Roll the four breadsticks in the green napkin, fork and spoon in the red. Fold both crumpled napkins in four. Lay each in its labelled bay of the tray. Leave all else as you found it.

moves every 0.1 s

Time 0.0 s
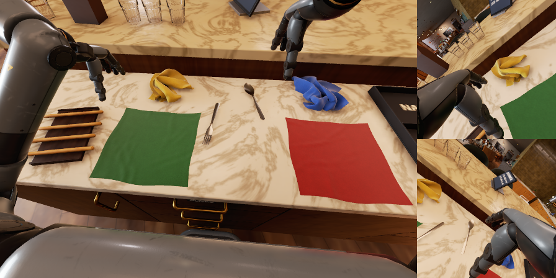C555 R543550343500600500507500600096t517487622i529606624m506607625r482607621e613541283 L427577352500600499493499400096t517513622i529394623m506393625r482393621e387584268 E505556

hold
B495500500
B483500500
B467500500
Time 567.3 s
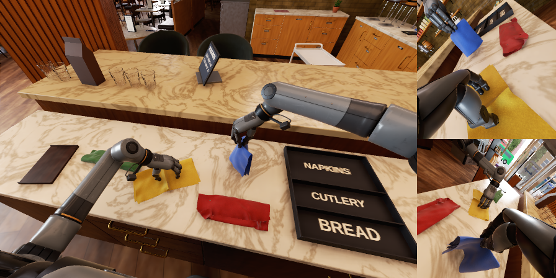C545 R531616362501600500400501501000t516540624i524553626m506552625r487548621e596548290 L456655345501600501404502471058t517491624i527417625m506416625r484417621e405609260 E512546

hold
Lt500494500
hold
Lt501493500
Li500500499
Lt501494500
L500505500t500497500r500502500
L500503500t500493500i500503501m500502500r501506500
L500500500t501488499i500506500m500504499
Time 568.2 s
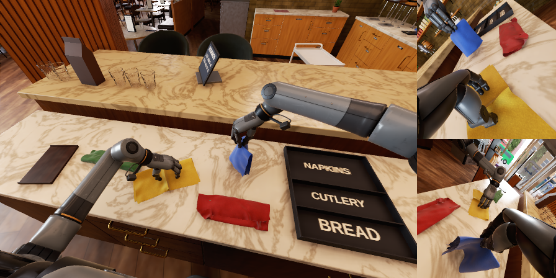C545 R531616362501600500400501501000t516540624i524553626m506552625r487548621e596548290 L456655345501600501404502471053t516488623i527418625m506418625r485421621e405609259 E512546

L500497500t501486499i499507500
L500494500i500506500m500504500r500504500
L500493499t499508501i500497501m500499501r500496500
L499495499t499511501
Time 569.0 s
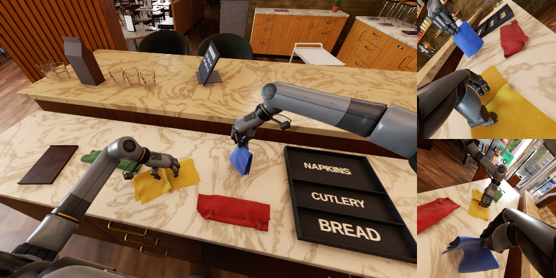C545 R531616362501600500400501501000t516540624i524553626m506552625r487548621e597548290 L455653345502600501404502471052t516487624i527419625m506419625r484419621e404609259 E512546

hold
hold
hold
hold
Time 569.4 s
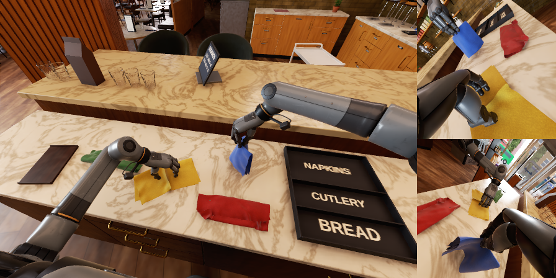C545 R531616362501600500400501501000t516540624i524553626m506552625r487548621e596548290 L455653345502600501404502471052t516488624i527419625m506419625r484419621e404609259 E512546

hold
hold
hold
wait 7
L499500500
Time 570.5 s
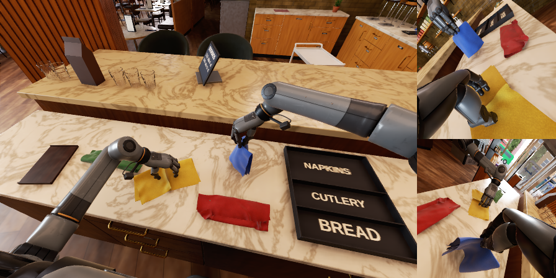C545 R531616362501600500400501501000t516540624i524553626m506552625r487548621e596548290 L455653345502600501404502471052t516488624i527419625m506419625r484419621e404609259 E512546

L497500501
L496501501500499500500
L496502501
L497503500
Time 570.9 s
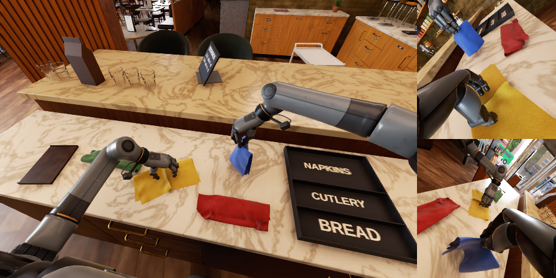C545 R531616362501600500400501501000t516540624i524553626m506552625r487548621e596548290 L454653346502600501405502470052t516488624i527419625m506419625r484419621e404609259 E512546

L499504500
L500506500
L501507500
L500506499
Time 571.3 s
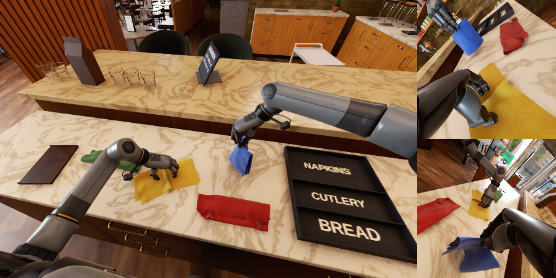C545 R531616362501600500400501501000t516540624i524553626m506552625r487548621e596548290 L454655346502600501405502470053t516488623i527419625m506419625r484419621e404609259 E512546

L500507499
L499507500t501499500
L499507500
Lm500499500
hold
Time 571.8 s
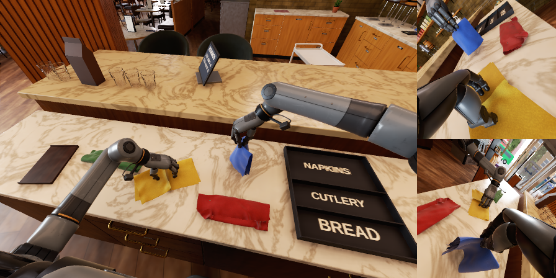C545 R531616362501600500400501501000t516540624i524553626m506552625r487548621e596548290 L454655346502600501405502470053t516489623i527419625m506419625r484419621e404609259 E512546

Lt502498501
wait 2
Lt502498500
hold
Li500501500
Lt502497500
Lt501494500i499506500m500506500r501506500
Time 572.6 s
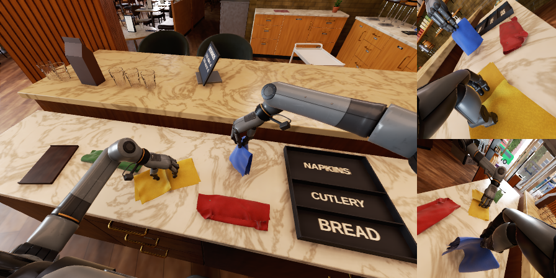C545 R531616362501600500400501501000t516540624i524553626m506552625r487548621e596548290 L453655346501600501404502470053t516488623i527419625m506419625r484419621e404609260 E512546

Lt501489500i499511500m500511500r501511500
Lt501493500i500503500m500501500r500505500
Lt502481498i499508499m500503499r500503500
Lt503470493i499514497m500505498r500502500
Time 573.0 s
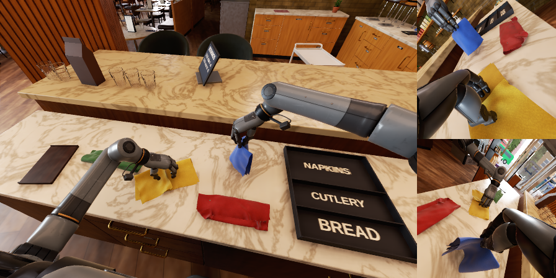C545 R531616362501600500400501501000t516540624i524553626m506552625r487548621e596548291 L453655346501600501405502470042t516483624i526425625m506424624r485426621e404609260 E512546

Lt503470492i499515497m500508498
Lt502478493i499514497m500509498r500506500
Lt500493499i499508499m500506500r501507500
Lt499504503i500502501r501507500
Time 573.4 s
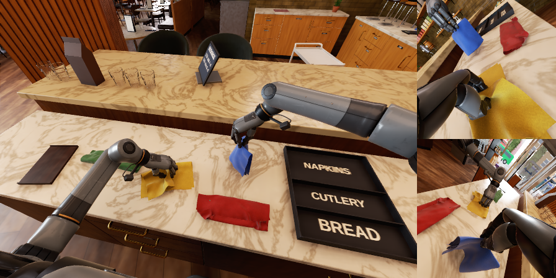C545 R531616362501600500400501501000t516540624i524553626m506552625r487548621e596548290 L454656346503600501405503470001t519454616i525439622m506434622r485431621e404609259 E512546

Lt499508504i500500501r501506500
Lt499508503i500499501m500501501r500505500
Lt499507503i500498501
Lt499506502i500497501m500500501r500502500
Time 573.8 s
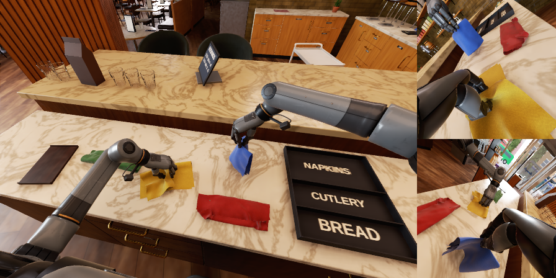C545 R531616362501600500400501501000t516540624i524553626m506552625r487548621e596548290 L454656346503600501405503470007t517462621i525440623m506437623r486439621e404609259 E512546

Lt500506502r500502500
Li500497502
Lt500506502
Lt499507502i500497501
Li500497501m500500501
Lr500501500
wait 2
Lt500500501i500500501m500501500
Lt501491498i500505499m500504499
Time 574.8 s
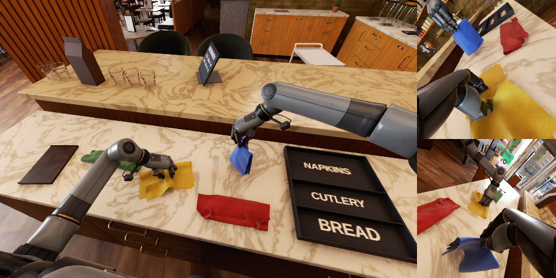C545 R531616362501600500400501501000t516540624i524553626m506552625r487548621e596548290 L454655346503600501405503470009t517464622i525440624m506437624r486441621e404609259 E512546

Lt502481493i499510497m500507498
Lt503478491i499513495m500508497r500502500
Lm500506498
Lm500506498r500502500
L498504500i499511496
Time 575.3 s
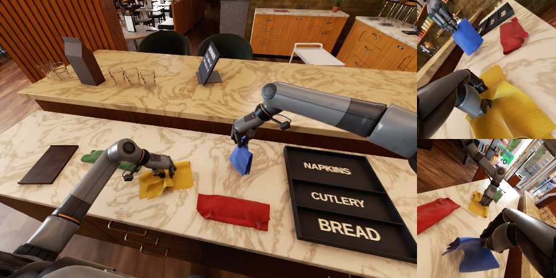C545 R531616362501600500400501501000t516540624i524553626m506552625r487548621e596548290 L454655346503600501405503470000t518457620i524443623m506441623r487443621e404609259 E512546

Lt502483492i499512496m500507498r500502500
hold
L498503500t502482492
Lr500501499
Li499513495m500507497
Lr500501500
Lt503481491
Lr500501500
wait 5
L499502500
L499500500
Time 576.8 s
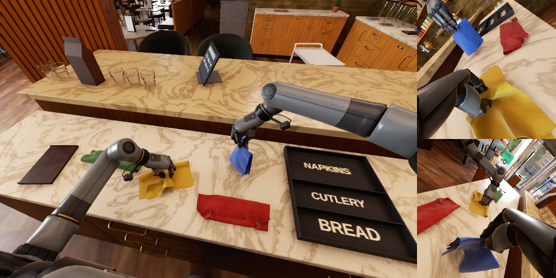C545 R531616362501600500400501501000t516540624i524553626m506552625r487548621e596548290 L454655346503600501405503470000t518457621i524443624m506442624r487446621e404609259 E512546

L499497500
L499493500
L500490499
L500490499
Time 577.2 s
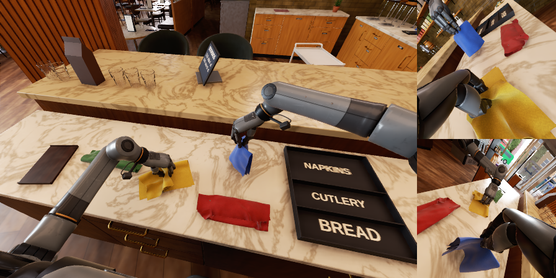C545 R531616362501600500400501501000t516540624i524553626m506552625r487548621e596548290 L454652345502600501405502470000t518457621i524443624m506442624r487446621e403608259 E512546

L500490500
L500490500
L500491500
L500492500
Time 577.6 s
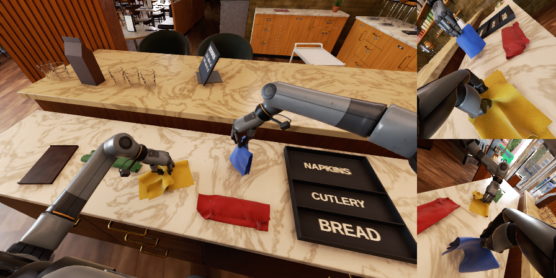C545 R531616362501600500400501501000t516540624i524553626m506552625r487548621e596548290 L453648345502600501405502470000t518457621i524443624m506442624r487446621e402607259 E512546

L500493500
L500495500
hold
L500499500
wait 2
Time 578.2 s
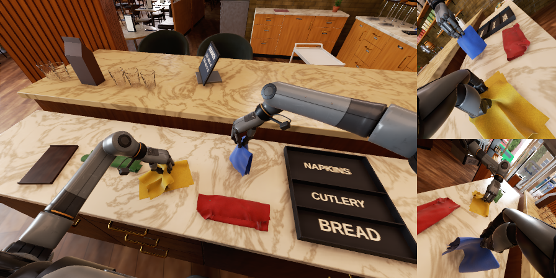C545 R531616362501600500400501501000t516540624i524553626m506552625r487548621e596548290 L453647346502600501405502470000t518457621i524443624m506442624r487446621e402607260 E512546

hold
L500497500
L500494500
L500489500
L500486500
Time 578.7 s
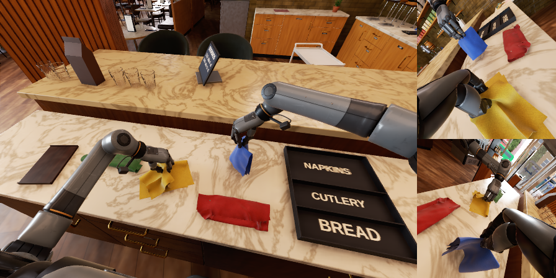C545 R531616362501600500400501501000t516540624i524553626m506552625r487548621e596548290 L453644346502600501405502470000t518457621i524443624m506442624r487446621e401606260 E512546

L500484500
L501483499
L501483499
L500483500e500499503
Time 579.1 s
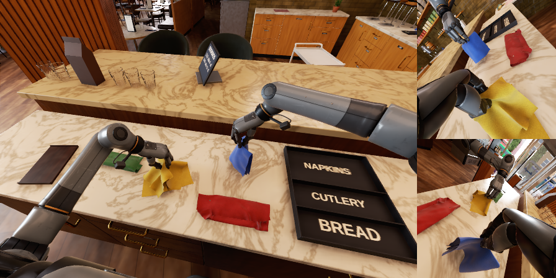C545 R531616362501600500400501501000t516540624i524553626m506552625r487548621e596548290 L454637345502600501405502470000t518457621i524443624m506442624r487446621e400604261 E512546

L500482500
L500483500
L500483500
L500482500
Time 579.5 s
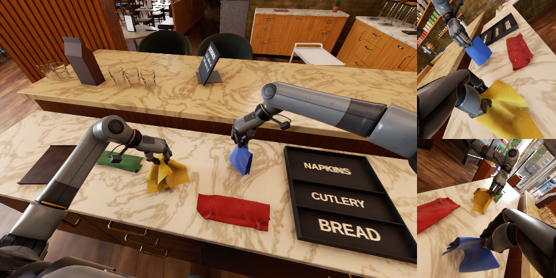C545 R531617362501600500400501501000t516540624i524553626m506552625r487548621e596548290 L453629345502600501405502470000t518457621i524443624m506442624r487446621e399603263 E512546

L500482500
L500483500
L500484500
L500485500
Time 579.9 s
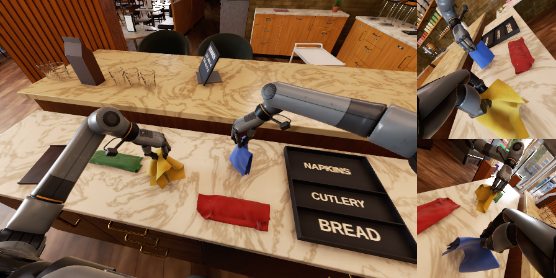C545 R531617362501600500400501501000t516540624i524553626m506552625r487548621e596548290 L453622346502600501405502470000t518457621i524443624m506442624r487446621e398601265 E512546

L500488500
L500492500
hold
hold
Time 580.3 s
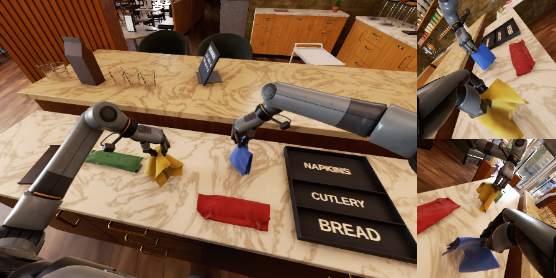C545 R531617362501600500400501501000t516540624i524553626m506552625r487548621e596548290 L453618346502600501405502470000t518457621i524443624m506442624r487446621e397600267 E512546

hold
hold
hold
hold
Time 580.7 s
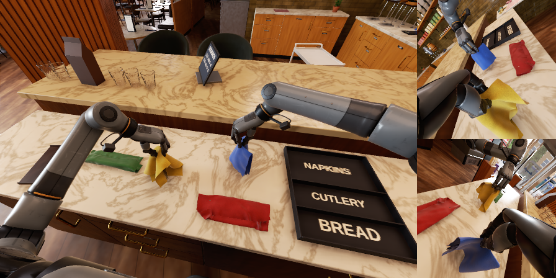C545 R531617362501600500400501501000t516540624i524553626m506552625r487548621e596548290 L453618346502600501405502470000t518457621i524443624m506442624r487446621e397600267 E512546

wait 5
R501499500
R506499500500501499500
R512498500500501498500
R519497499500502496500
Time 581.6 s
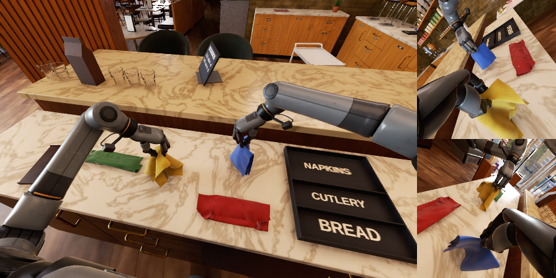C545 R534616362502600500400502502000t516540624i524553626m506552625r487548621e598547289 L453618346502600501405502470000t518457621i524443624m506442624r487446621e397600267 E512546

R525495499500502495500
R529495499499502494500 L501499499
R532495499499503493500e508490493
R533495499500503493500e509489492
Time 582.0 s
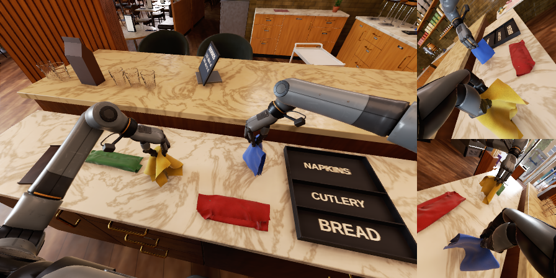C545 R546614362511599499401511506000t516540624i524553626m506552625r487548621e601544286 L454618345502600501405502470000t518457621i524443624m506442624r487446621e397600267 E512546

R533495499500503494500e509491492
R533496499499502494500e507492492
R533497499499502494500 L500500500
R533497499499502494500
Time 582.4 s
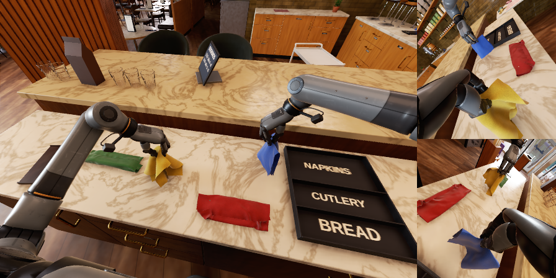C545 R561612361520598498402520509000t516540624i524553626m506552625r487548621e605540283 L454618346502600501405502470000t518457621i524443624m506442624r487446621e397600267 E512546

R533498498499502494500
R532499498499502494500
R533499498500502494500
R533499498500501495500e505495494
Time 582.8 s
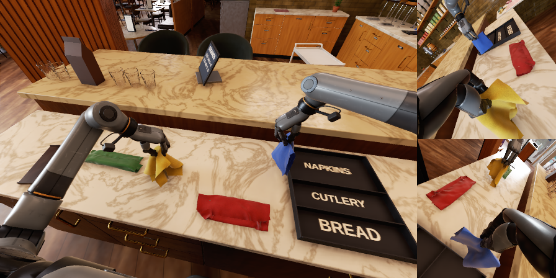C545 R575612361528596497405528512000t516540624i524553626m506552625r487548621e608540280 L453618346502600501405502470000t518457621i524443624m506442624r487446621e397600267 E512546

R534499498499501495500
R534499498499501495500
R535501497499501496500
R537500497499501496500
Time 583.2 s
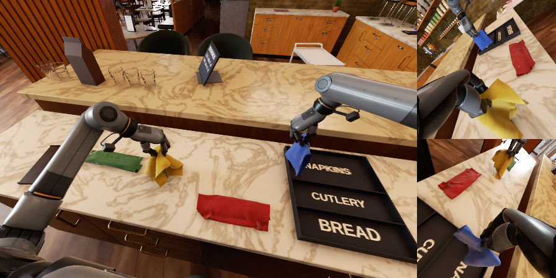C545 R589612360533594495407534513000t516540624i524553626m506552625r487548621e610539278 L454618346502600501405502470000t518457621i524443624m506442624r487446621e397600267 E512546

R537500497499501496500
R536500497500501496500e503499497
R536501497500501496500e502498497
R536500497499501496500
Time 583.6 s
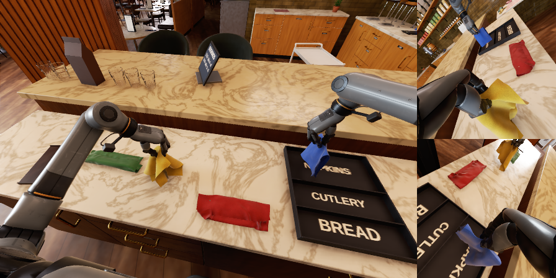C545 R607612359539592494409540514000t516540624i524553626m506552625r487548621e611539276 L453618346502600501405502470000t518457621i524443624m506442624r487446621e397600267 E512546

R536500497499501496500
R535501497499501496500
R535501497500501496500
R533501497500501496500
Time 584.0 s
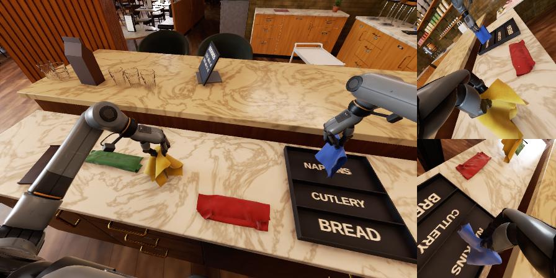C545 R623612357544590492412545515000t516540624i524553626m506552625r487548621e612541276 L453618346502600501405502470000t518457621i524443624m506442624r487446621e397600267 E512546

R532500497499500496500
R529501497499500496500e496503505
R527502497499500496500e495501506
R525502498499500495500
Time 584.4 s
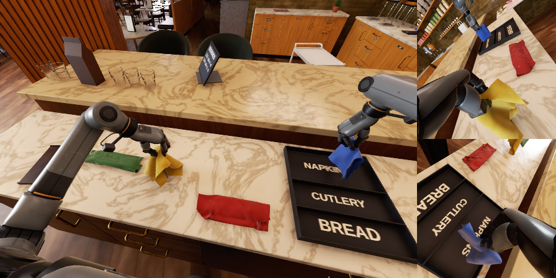C545 R634613356548587491414549515000t516540624i524553626m506552625r487548621e610543278 L453618346502600501405502470000t518457621i524443624m506442624r487446621e397600267 E512546

R523504498499500495500
R519513498500500496500
R516519498500500496500
R512519499
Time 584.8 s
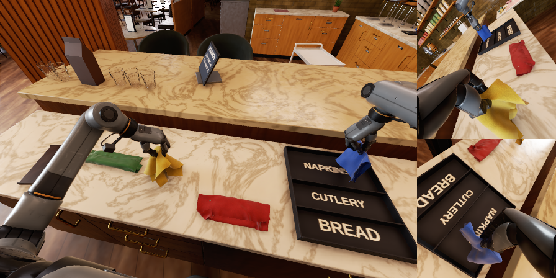C545 R645618355554584490418555515000t516540624i524553626m506552625r487548621e608547281 L454619346502600501405502470000t518457621i524443624m506442624r487446621e397600267 E512546

R508515499500500498500
R503508500
R501502500500500499500
hold
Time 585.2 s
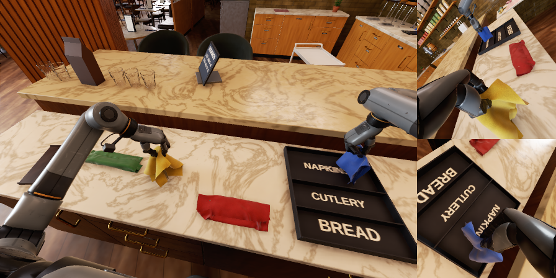C545 R647622355555583490419556515000t516540624i524553626m506552625r487548621e606550282 L453619346502600501405502470000t518457621i524443624m506442624r487446621e397600266 E512546

hold
hold
hold
hold
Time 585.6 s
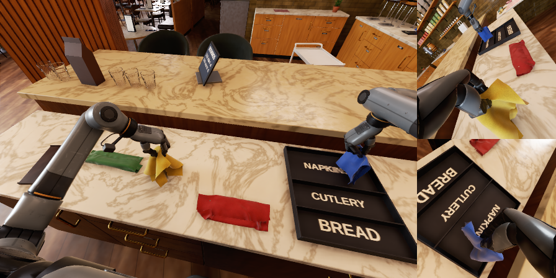C545 R647622355556583490419556515000t516540624i524553626m506552625r487548621e606550282 L453619346502600501405502470000t518457621i524443624m506442624r487446621e397600267 E512546

E499500
E483500
E456500
E426500
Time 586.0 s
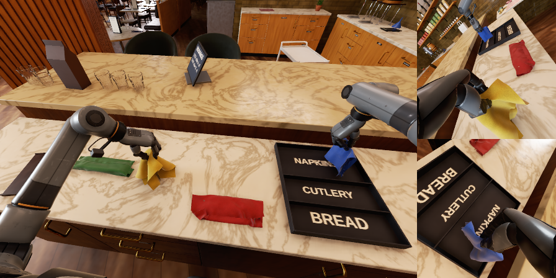C545 R639622364556583494418556509000t516540624i524553626m506552625r487548621e603550289 L446619342502600501407502464000t518457621i524443624m506442624r487446621e395600260 E508546

E411500
E416500
E443500
hold
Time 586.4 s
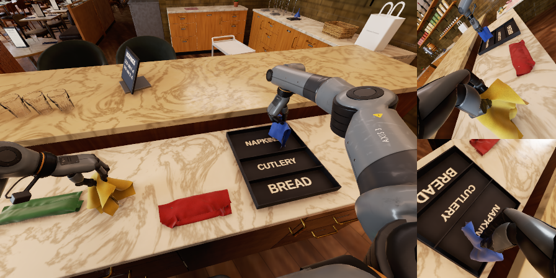C545 R582622405555583514420556480000t516540624i524553626m506552625r487548621e575550321 L410619316502600502425502433000t518457621i524443624m506442624r487446621e391600220 E487546

hold
hold
hold
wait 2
R499502499
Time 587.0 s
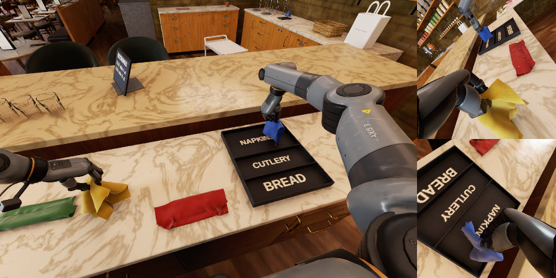C545 R578622407554583515420556478000t516540624i524553626m506552625r487548621e573550323 L408619314502600502427502432000t518457621i524443624m506442624r487446621e391600218 E486546

R497505499
R495509498
R493511498
R492511498
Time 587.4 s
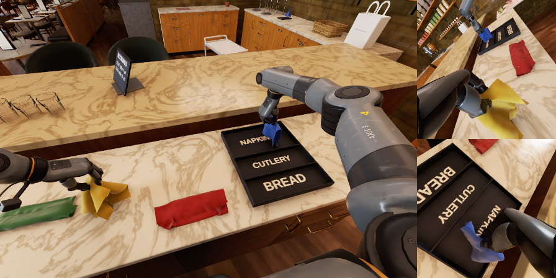C545 R576626406554583515421557478000t516540624i524553626m506552625r487548621e573551323 L408619314502600502427502432000t518457621i524443624m506442624r487446621e391600218 E486546

R491511498
R489511497
R488510496
R487508496
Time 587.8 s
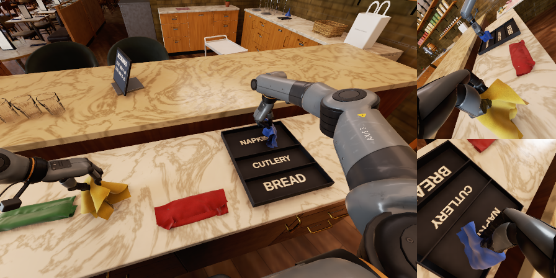C545 R571631405555582515421557478000t516540624i524553626m506552625r487548621e573553323 L408619314502600502427502432000t518457621i524443624m506442624r487446621e391600218 E486546

R486507496
R485508496
R485508497e497499500
R486508497e495498502
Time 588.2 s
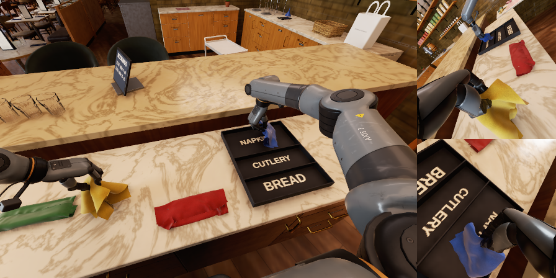C545 R564634403555582515421557478000t516540624i524553626m506552625r487548621e572553323 L408618314502600502427502432000t518457621i524443624m506442624r487446621e391600218 E486546

R486508496e497500501
R486509496
R487509496500500501500
R487509496
